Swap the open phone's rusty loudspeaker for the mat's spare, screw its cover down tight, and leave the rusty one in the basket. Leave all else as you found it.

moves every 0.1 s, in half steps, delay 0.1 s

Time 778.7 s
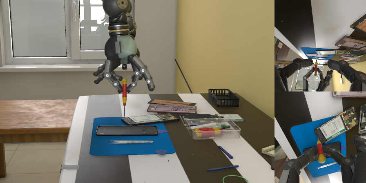C513 R490566530509599495600491502006t500488644i523578645m500511646r477578645e509450481 L492571578503571429600500504029t500524629i523398629m500477631r477397629e438466653

hold
hold
R500504496
R501510494
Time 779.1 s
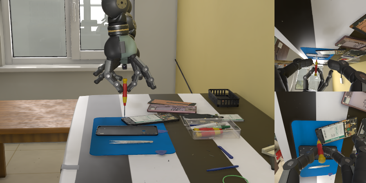C513 R490566530510599496598491517006t500488644i523578645m500511646r477578645e509449481 L492571579503571429600500504029t500524629i523398629m500477631r477397629e438466653

R500510496
R499508497
R498504499
R498504499
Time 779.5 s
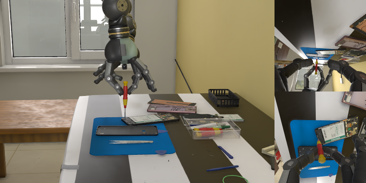C513 R491568530510599496598491516005t500488644i523578645m500511646r477578645e509450480 L492571579503571429600500504029t500524629i523398629m500477631r477397629e438466653

hold
hold
R498498499
R498492499
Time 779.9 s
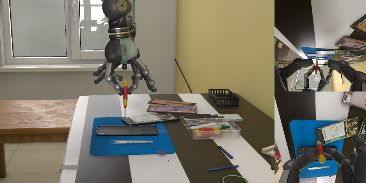C513 R491568530510599496598491516005t500488644i523578645m500511646r477578645e509450481 L492571579503571429600500504029t500524629i523398629m500477631r477397629e438466653

hold
hold
hold
hold
hold
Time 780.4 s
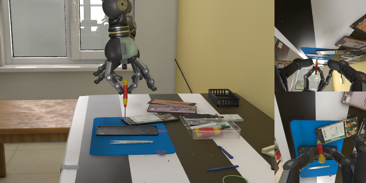C513 R491567530510599496598491516006t500488644i523578645m500511646r477578645e509450480 L492571579503571429600500504029t500524629i523398629m500477631r477397629e438466653

R498504499
R498506499
R497504497
hold
hold
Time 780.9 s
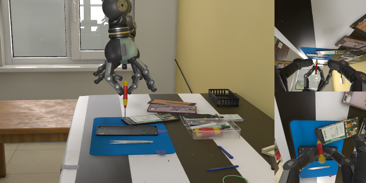C513 R491567530510599496598491516006t500488644i523578645m500511646r477578645e509450481 L492571579503571429600500504029t500524629i523398629m500477631r477397629e438466653

R498502499
R498502499500508500500
R496504498500548500500
R496504500501590498500
